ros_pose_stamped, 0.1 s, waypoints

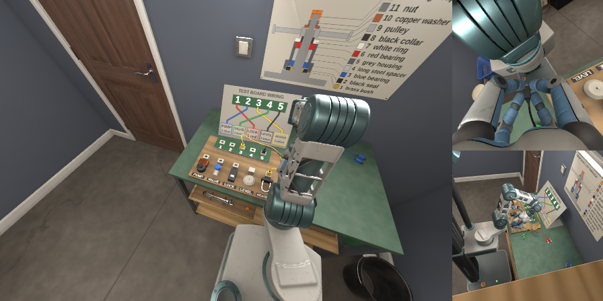R 330 41 171, -73 1 -68, 66 26 -71, 20, tips 0 -19 158, 18 0 157, 0 21 159, -20 0 159. Base. Head 20 52. Camera 11 188 706, 58 21 -79, 33 -94 0
pose: {position: {x: 0.3301, y: 0.0411, z: 0.1707}, orientation: {x: -0.559, y: -0.726, z: 0.241, w: 0.320}}
gripper: {position: 0.0205}
thumb: {thumb_x: 0.0000, thumb_y: -0.0190, thumb_z: 0.1575}
index: {index_x: 0.0183, index_y: 0.0000, index_z: 0.1573}
middle: {middle_x: 0.0000, middle_y: 0.0205, middle_z: 0.1589}
ring: {ring_x: -0.0205, ring_y: 0.0000, ring_z: 0.1589}
base: {forward: 0.0000, left: 0.0000, turn_left: 0.000}
head: {pan: 0.341, tilt: 0.909}

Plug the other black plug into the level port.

pose: {position: {x: 0.3463, y: 0.0540, z: 0.1707}, orientation: {x: -0.614, y: -0.699, z: 0.274, w: 0.243}}
gripper: {position: 0.0058}
thumb: {thumb_x: 0.0000, thumb_y: -0.0191, thumb_z: 0.1576}
index: {index_x: 0.0186, index_y: 0.0000, index_z: 0.1574}
middle: {middle_x: 0.0000, middle_y: 0.0148, middle_z: 0.1562}
ring: {ring_x: -0.0145, ring_y: 0.0000, ring_z: 0.1559}
base: {forward: 0.0000, left: 0.0000, turn_left: 0.001}
head: {pan: 0.334, tilt: 0.905}
